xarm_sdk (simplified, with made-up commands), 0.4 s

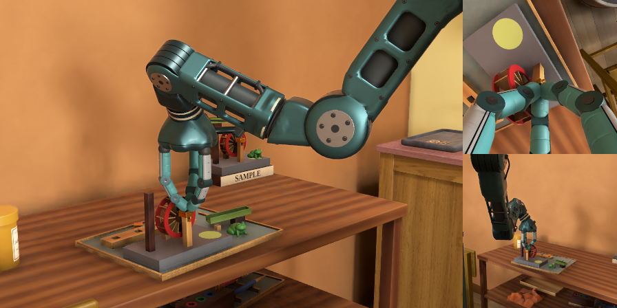R 425 271 106, 0 1 -100, -75 66 0, 0, tips 0 -7 153, 7 4 153, -6 3 153. Camera -563 690 412, 87 -44 -21, -45 -89 0
arm.set_servo_cartesian([424.9, 270.7, 106.1, 179.8, 0.6, -131.1])
arm.set_gripper_position(0)
arm.move_thumb(0.0, -6.8, 153.3)
arm.move_index(6.7, 3.9, 152.9)
arm.move_middle(-6.0, 3.4, 153.2)

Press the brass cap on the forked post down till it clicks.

arm.set_servo_cartesian([422.7, 270.0, 90.2, 179.5, 0.0, -131.0])
arm.set_gripper_position(256)
arm.move_thumb(0.0, 23.7, 131.3)
arm.move_index(-27.9, -16.2, 120.3)
arm.move_middle(30.1, -17.6, 119.2)
